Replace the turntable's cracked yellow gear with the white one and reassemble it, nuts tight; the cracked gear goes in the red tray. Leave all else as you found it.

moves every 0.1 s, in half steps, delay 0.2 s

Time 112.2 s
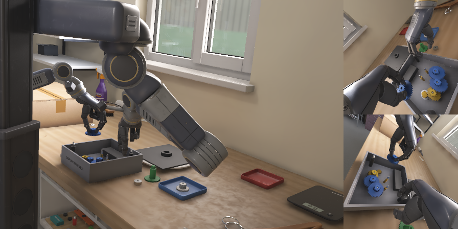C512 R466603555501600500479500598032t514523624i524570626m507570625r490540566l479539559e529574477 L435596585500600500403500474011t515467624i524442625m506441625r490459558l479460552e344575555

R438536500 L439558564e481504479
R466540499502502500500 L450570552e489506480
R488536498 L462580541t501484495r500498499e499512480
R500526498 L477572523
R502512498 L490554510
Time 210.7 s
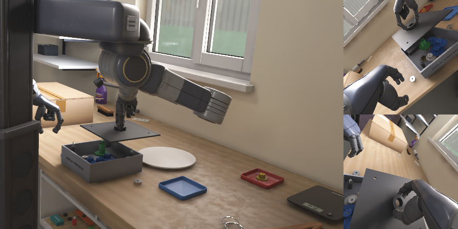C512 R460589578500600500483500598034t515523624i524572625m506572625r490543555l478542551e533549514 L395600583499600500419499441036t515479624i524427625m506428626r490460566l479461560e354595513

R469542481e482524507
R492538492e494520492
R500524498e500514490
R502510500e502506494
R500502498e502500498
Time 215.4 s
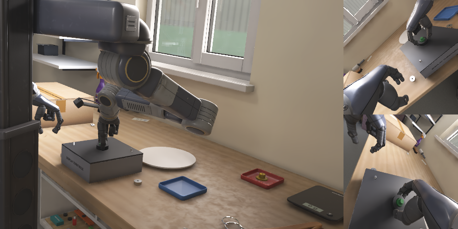C512 R448606571500600500482500598034t515523624i524572625m506571625r490543555l478542550e527559516 L395600583499600500419499441036t515479624i524427625m506428626r490460566l479461560e307551529

Rt500499500i500501500m500501500 L545554514502492498500
Rt500499500i500502500m500502500 L553562516500492498500
Rt500498500i500503500m500503500 L548556512500492500500
R500494498t500499500i500501500m500501500 L536542507502494500500
R500476496500496500500t500497500i500502500m500502500e508484506 L518524503502496500500
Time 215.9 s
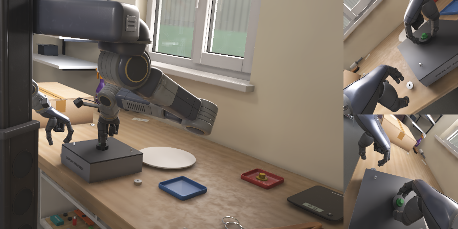C512 R448606571500600500482500598038t515520624i524574625m506573625r490543555l478542550e527559516 L406613587500600500423500436044t515483624i524423625m507424626r490460566l479461560e315561534

R504456492502492500500t500498500i500501500e514472505 L506508500
R519448481502482500500t500498500r500499502l500499501e533464483 L500502498
R537450467500472500500m500501500r500498506l501498505e554456454
R554466454500468502500r500498504l500498504e563454422
R562484446500466502500i500501500r500499507l501499506
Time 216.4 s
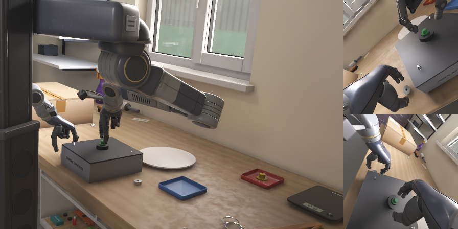C512 R451597568501600501472500596043t515517624i524576625m506576625r490542557l478541551e531554515 L409618588500600500425500434044t515483624i524423625m507424626r490460566l479461560e319567535

R562500444500466500500r500499505
R562512444498466500500r500499505l501500504
R560522446498464500500r500500502l500500502
R558530448500464500500r500500501
R556540452500466500500
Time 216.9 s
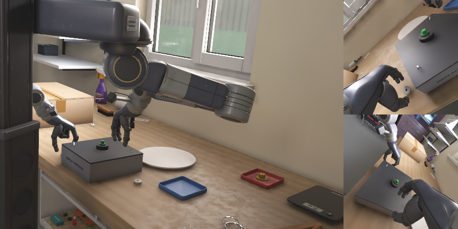C512 R468595554500600500443500582044t515517624i524576625m506576625r490540566l479539559e546541489 L409618588500600500424500434044t515483624i524423625m507424626r490460566l479461560e319567535

R552548456500466500500
R543558464500466498500
R533564469500466498500
R519560479500470500500e494528496
R508550490500478500500e496528506
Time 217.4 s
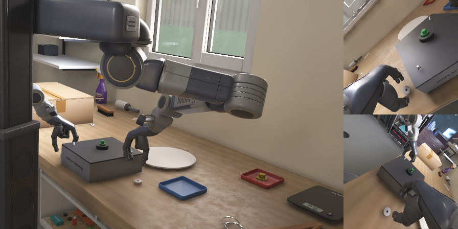C512 R482609542500600500420500560044t515517624i524576625m506576625r490540566l479539559e548533470 L409617588500600500424500434044t515483624i524423625m507424626r490460566l479461560e319567535

R502530496500488500500e498518508
R500514498
hold
hold
hold
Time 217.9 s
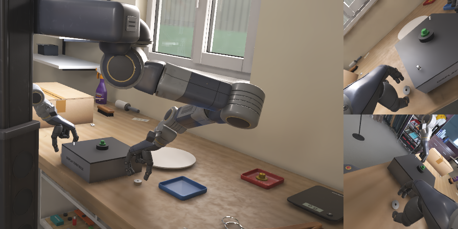C512 R484618540499600500413499549044t515517624i524576625m506576625r490540566l479539559e547539469 L409618588500600500424500434044t515483624i524423625m507424626r490460566l479461560e319567535

R500512496t500502500i500499500m500499500 L498514498t500497500i499502500m500502500
R502524496t501509499i500496499m500496499r500500499l500500499 L498528498t500490499i499505500m500505499r500500499l500500498
R502524496t500503500i500499500m500499500r499500500l500499500 L498528498t500496500i500502500m500502500r499500500l500500499
R500518498t501510499i500495500m500495499r500500498l501500499 L498520500t501490498i500505499m500505498r500500498l500500498
R498510500t500501500i500499500m500499500r500500501l501500501 L500512498t500503501i501500500m500499500r500500501l500500501
R500504500t500509498i500495499m500495499r500500498l500500499 L500506498i500499500m500499500
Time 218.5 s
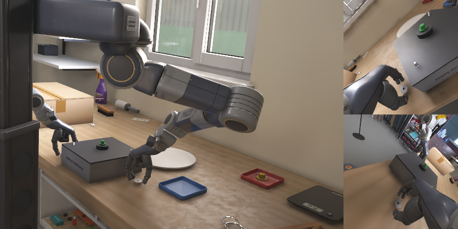C512 R484622540499600500413499549036t516522624i524574625m506574625r490540566l478539559e546542469 L409622588500600500425500434034t515476624i523427625m507427625r490460565l479461559e320569534

R500502498t499494501i500501500m501502501r500500501l500500501 Lm500498501
Rt499494501
Rm500503501 Lt500502500
Rt500503500i500497500m500496500 Lt500495500i500504500m500504500
Rt500505500m500495500 Lt500494500m500505500
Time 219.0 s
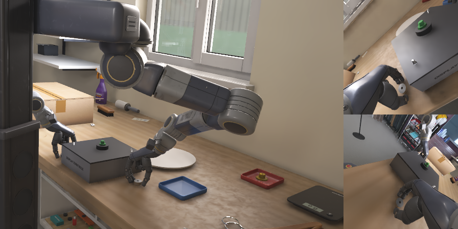C512 R484624540499600500413499549034t515523624i524572625m507573625r490540566l479539559e546543469 L409624588500600500424500434036t515478625i524427625m507427625r490460566l479461560e320569534

Rt500505500i500496500m500495500 Li500505500m500505500
Rt500504500i500497500m500495500 Lt500495500i500505500m500505500
Rt500504500i500496500m500495500 Lt500495500i500505500m500505500
Rm500495500 Lt500495500i500505500m500505500
Rt500499500i500496500m500499500 Lt500494499i500505500m500505500
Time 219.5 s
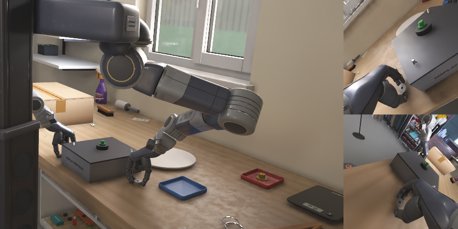C512 R484624540499600500413499549026t515527624i524568625m506567625r490540566l479539560e546543469 L409624588500600500424500434026t515473625i524432625m507433625r490460566l479461560e320569534

Li500502499m500502499
Ri500496500m500501499 Lt501487496i499504498m499504498r500500498l500500498
Ri500496500 Lt502479493i498508497m499508496r500500497l501500497
Rt501504499i500499500m500497499 Lt502478492i498510497m499510496
Rt501512498i499498499m500494499r500500498l500500498 Li499512497m500510496r500500497l501499497
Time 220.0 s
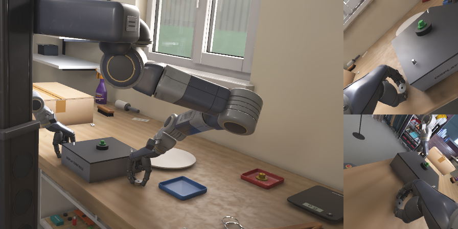C512 R484624540499600500413499549023t515526624i524563625m506565625r490540566l479539560e546543469 L409624588500600500424500434019t515470625i524435625m506436625r490460566l479461559e320569534

Rr500500497l501500497 Lr500500497
Rt501510498i499497499r500500497 Lr500500497l500500498
Rt500511497i499495498m499493497r500500497l501501497 Lr500500497l500500498
Rt500513496i499494498m499492497r500500497
Rr500500497l500500498 Lr500499497l500499498
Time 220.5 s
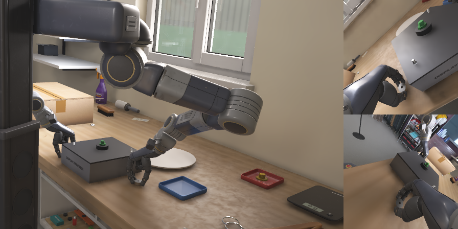C512 R484624540499600500413499549020t515529624i523563625m507564625r490540563l479539557e546543469 L409624588500600500424500434017t515468624i524435625m506437625r490460561l479460555e320569534

R498496498500498500500t500514496i500493498m500491497r500500497l500500498 L500496500
R498482500500494500500l500500498 L500476498e494488512
R498468504502486498500r500501497l500501498 L502452494t502480493r499499499l500499499
R496460510502476498500 L509428486500498500500
R493458516500470500500 L517414479
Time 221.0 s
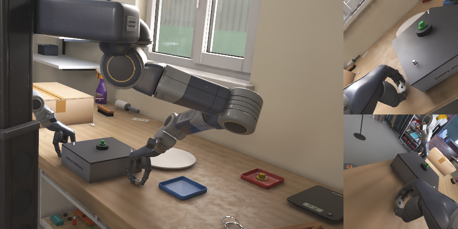C512 R484622540499600500412499547018t515529624i524562625m506564625r490540559l479540553e546542469 L409622588500600500425500434017t515468624i524435625m506437625r491459557l479459552e320568535

R491460524500466500500r500501499l500501499e504486554 L525414469498498500500r500499499l500499499
R489462528500466500500 L534420461498498500500
R487464530500466500500 L540440452500498500500
R489466532500466500500i498495499r499501499 L544466448500498500500
R489466532500466500500 L532502461500498500500
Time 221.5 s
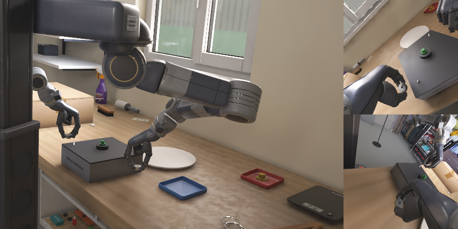C512 R482612545500600501402500521018t515529624i524561625m506564625r490541557l478542552e547538480 L415600581500600500426500433017t515469624i524435625m506437625r490458556l478458551e321566542

R487468534500466498500 L515528483
R485470535500466498500e485484573 L502526494
R485472535500466500500e481484571 L498512498
R485474537500466500500
R484478539500466500500
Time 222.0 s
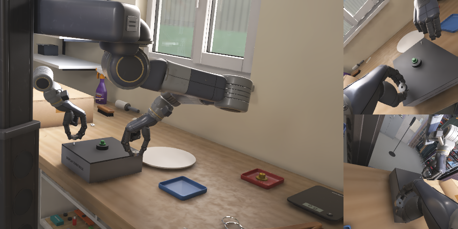C512 R479603555500600500401500488018t515529624i523562625m506564625r490542556l478542551e545536499 L422601574500600500427500432017t515468624i524435625m506437625r490458556l478458551e327570545

R486484539500466500500
R486492539500468498500
R489506528502472498500t499515496i499493498m500490496r500501500
R493516514502480500500e477502533
R498516504500490500500t500516495
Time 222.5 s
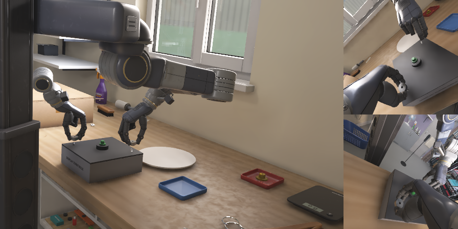C512 R475598566500600500410500456018t515529624i523562625m506564625r490542556l478542551e536534517 L422601574500600500427500432017t515468624i524435625m506437625r490458556l478458551e327570544

R500508498t501517495 Li497512496r500499500
hold
Rt501518495m499489496
Rt501518494m499489495
hold
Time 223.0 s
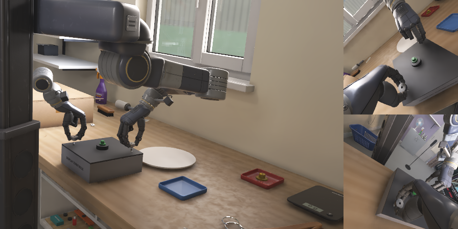C512 R474601568500600500415501448018t514529624i523561625m506564625r490543556l478542551e533535522 L421601574500600500427500432017t515469624i523435625m506437625r490457556l478458551e327570544

hold
R500500498 L498500496
R500502500t500513496i499495498m500491496l500500499 L496502494
R500506500
R500508498
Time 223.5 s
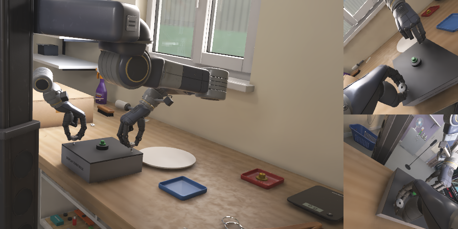C512 R474601568500600500415501448018t514529624i523561625m506563625r490543556l478542551e533535521 L421601573500600500427500432017t515469624i523435625m506437625r490457556l478458551e327570544

R500510498t501514496 L500504498
R500510498 L500508498
R500510498t501516496 L500508498
R500498498t501518495i500495499m500491497 L500494498
hold
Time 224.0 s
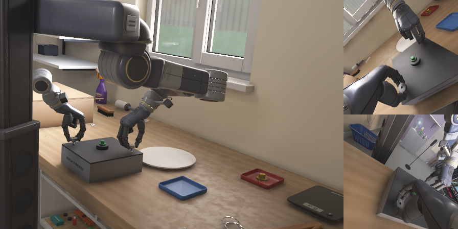C512 R474603569500600500415500448018t514528624i523560624m506563624r490543556l478542551e533536522 L421602573500600500427500432017t515469624i523435625m506437625r490457556l478458551e326570543

hold
Rm500489495
Lt501481494
hold
Rt500514496i499496498m500491496
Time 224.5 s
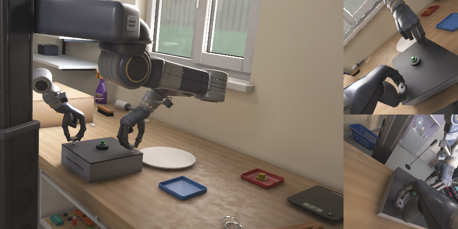C512 R474603569500600500415501448018t514529624i524561625m506564625r490543556l478542551e533536522 L421602573500600500427500432017t515469624i523435625m506437625r490457556l478458551e326570543

R500502498
hold
R500502498t501515496i499495499m500490496
Rt501517495i498494499m500489496
R500504498t501519494i498493498m500488495
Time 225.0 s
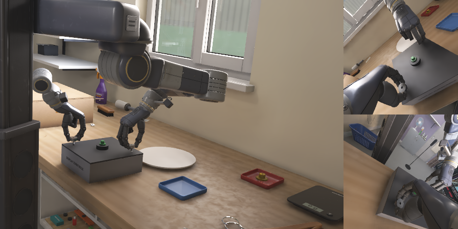C512 R474603569500600500415501448018t514529624i524561624m506564625r490543556l478542551e533536522 L421602573500600500427500432018t515469624i523436625m506437625r490457556l478458551e326570543

Rt502520494
R500500498
hold
R500500496
R498498498
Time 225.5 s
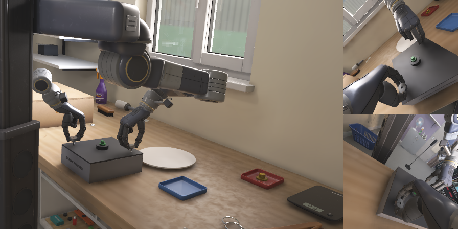C512 R474603569500600500415501448018t514529624i523561625m506564625r490543556l478542551e533536522 L421602573500600500427500432018t515469624i523436625m506437625r490457556l478458551e326570543

R498496500
R498498502
R498502500
R498504498
R500504498
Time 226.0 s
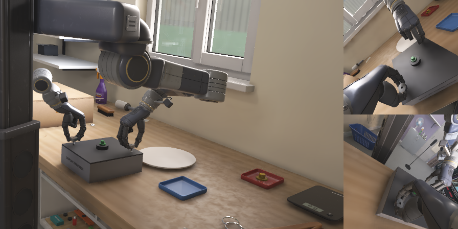C512 R474603569500600500415501448018t515529624i523561625m506563625r490543556l478542551e533536522 L421602573500600500427500432018t515469624i523436625m506437625r490457556l478458551e326570543

R500504496
R502502496
R504500498
hold
R502500498
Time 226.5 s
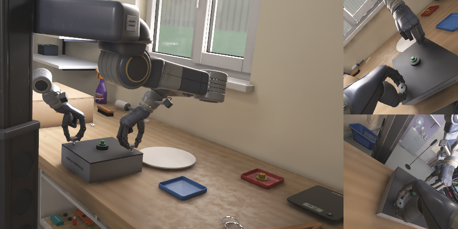C512 R474603569500600501415501448018t515529624i523561625m506563625r490543556l478542551e533537522 L421602573500600500427500432018t515469624i523436625m506437625r490457556l478458551e326570543

R504498494
hold
R502502498
hold
R500504500t500520494
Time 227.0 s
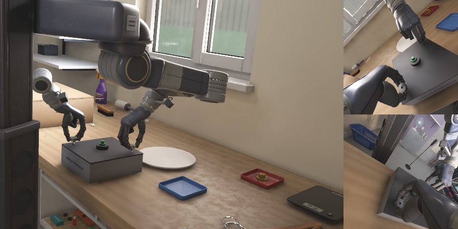C512 R475603568500600500415501448018t515529624i523561625m506563625r490543556l478542551e533537521 L421602573500600500427500432018t515469624i523436625m506437625r490457556l478458551e326570543

R498504500
R500502500
R502500500
R502502498
hold
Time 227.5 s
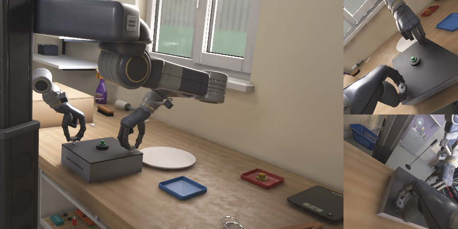C512 R475603569500600500415501448018t515530624i523561625m506564625r490543556l478542551e533537521 L421602573500600500427500432018t515469624i523436625m506437625r490457556l478458551e326570543

R500502498
R500502498
R500504498
R500502498500500502500
R500502498
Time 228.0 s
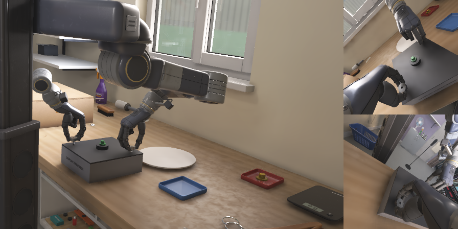C512 R475604568500600500415501448018t515530624i523561625m506564625r490543556l478542551e533538521 L421602573500600500427500432018t515469624i523436625m506437625r490457556l478458551e326570543

hold
R500504498
hold
R500504498
R500506498
hold
R500504498t499519494m499487495
hold
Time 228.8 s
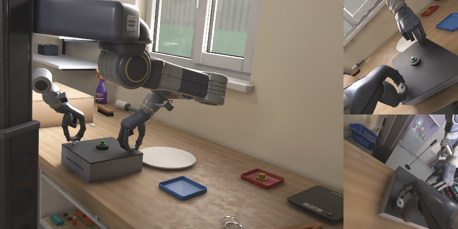C512 R475605568499600500414500448017t515530624i523562625m506564625r490543556l478542551e533538521 L421602573500600500427500432018t515469624i523436625m506437625r490457556l478458551e326570543

hold
R500498498
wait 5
L500502498
L500506498
L500508498
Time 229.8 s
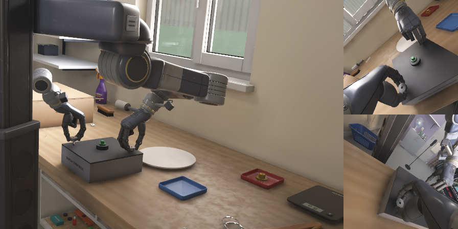C512 R475605568500600500415500448017t515530624i523562625m505564625r490543556l478542551e533538521 L421602573500600500427500432018t515469624i523436625m506437625r490457556l478458551e326570543

L500508498
L498508498
L498508498
hold
hold
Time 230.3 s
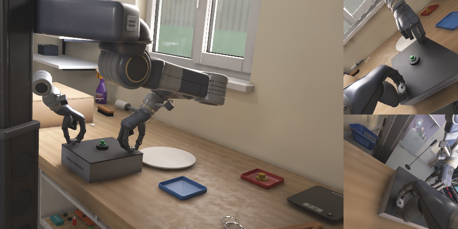C512 R475605568500600500415500448017t515530624i523562625m505564625r490543556l478542551e533538521 L421604573500600500427500432018t515469624i523436625m506437625r490457556l478458551e326570542

R500502500500540500500 L500502498500540500500
R500502500500580500500t498515495i499493498m501489495e541510432 L498502498500582502500t501484495i499511496m500507497
R500500498500594500500t498514496i499494499m501489496 L498502498500594500500t501485496i499510497m500506498e470398563
R502500500500592500500t499513496m500490496 L498502498498590500500t501487496i499509497m500506498
R502500500500578502500t500509498i499497499m499493498e528490439 L498500498498576498500t501491498i499506499m500504499
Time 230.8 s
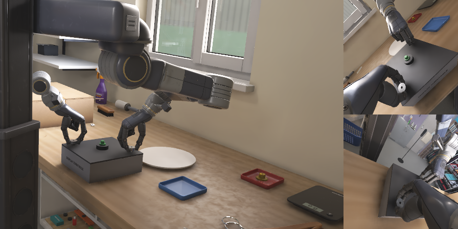C512 R475605568500600500403500475017t514530624i524562625m506564625r490543556l478542551e537540514 L421605573499600500410499457018t515469624i523435625m506437625r490457556l478458551e321561548

R502500500502546502500t501502499i500499499m499498499 L498500498500544498500t500498500i500501500m500501500
Rt501499500i500501500m500501500 L498500498t500501500i500499500m500499500
Rt501498500i500502500m500502500 Lt500502500i500498500m500498500
Rt500497500i500504500m500503500 Lt500503500i500497500m500497500
Rt500494500i500506500m500505500r500500501l500500501 Lt500506500i500495500m500495500r500500501l500501501
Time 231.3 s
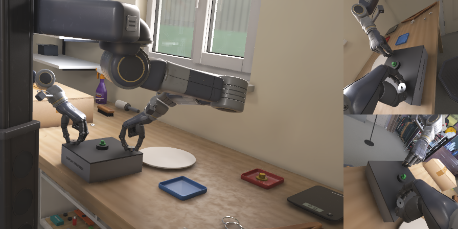C512 R475605568499600501404499529020t513529624i524562625m506566625r490543556l478542551e543538501 L421605573500600500400500509020t515470625i524434625m506436625r490457556l478458551e321549557

Rt501491500i499512500m500509500r500498503l501499503 L500500498500502500500t500510500i500490500m500489500r500502503l501502503
Rm500506500r500497504l501497504 Li500494500m500492500r500501503l501502506
Rt502496500i500505500r500498507l500499504 L500498498500500500500r500502506l500501503
Rt501498500l500499502 Lr500501504l500500502
Rr500500504l501500502 Lr500500504l500500502
